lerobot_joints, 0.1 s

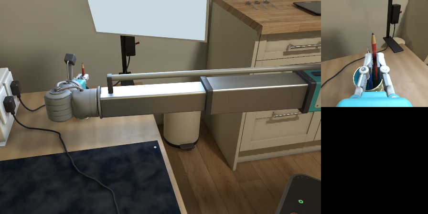R joints -40 247 247 -84 -101 -89, 889 458 898, 48 -87 -11, -88 -48 0, 6. Torso joints 419. Camera 226 1038 1329, 46 -71 -54, -84 -55 0
{"j1.pos": -40.2, "j2.pos": 247.1, "j3.pos": 247.1, "j4.pos": -83.8, "j5.pos": -101.2, "j6.pos": -88.5, "grip.pos": 8, "t1.pos": 418.9}

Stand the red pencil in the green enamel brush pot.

{"j1.pos": -40.2, "j2.pos": 247.1, "j3.pos": 247.1, "j4.pos": -83.8, "j5.pos": -101.2, "j6.pos": -88.5, "grip.pos": 0, "t1.pos": 418.9}
